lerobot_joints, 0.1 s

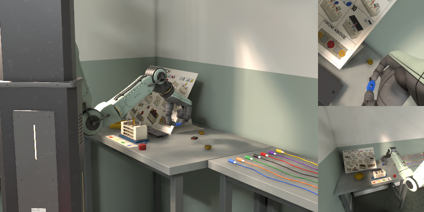R joints 52 11 111 1 -83 -2, 441 -419 64, 2 -3 -100, 65 -76 3, 16, tips 22 32 129, 23 80 130, 8 54 78, -14 50 69. Torso joints 622. Base. Camera -1643 -488 545, 98 7 -19, 7 -100 0
{"j1.pos": 51.6, "j2.pos": 10.7, "j3.pos": 110.7, "j4.pos": 1.0, "j5.pos": -82.7, "j6.pos": -1.8, "grip.pos": 14, "thumb_x.pos": 22.3, "thumb_y.pos": 31.7, "thumb_z.pos": 128.8, "index_x.pos": 23.0, "index_y.pos": 79.9, "index_z.pos": 130.5, "middle_x.pos": 8.0, "middle_y.pos": 53.6, "middle_z.pos": 77.9, "ring_x.pos": -13.7, "ring_y.pos": 50.4, "ring_z.pos": 69.3, "t1.pos": 622.4, "forward.pos": 0.0, "left.pos": 0.0, "turn_left.pos": 0.0}

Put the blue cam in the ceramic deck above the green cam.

{"j1.pos": 45.1, "j2.pos": 6.2, "j3.pos": 120.3, "j4.pos": -3.7, "j5.pos": -89.0, "j6.pos": 4.8, "grip.pos": 10, "thumb_x.pos": 22.6, "thumb_y.pos": 33.2, "thumb_z.pos": 128.0, "index_x.pos": 24.0, "index_y.pos": 76.8, "index_z.pos": 129.0, "middle_x.pos": 8.1, "middle_y.pos": 53.2, "middle_z.pos": 78.1, "ring_x.pos": -13.7, "ring_y.pos": 50.5, "ring_z.pos": 69.2, "t1.pos": 622.4, "forward.pos": -0.1, "left.pos": 0.0, "turn_left.pos": 0.0}
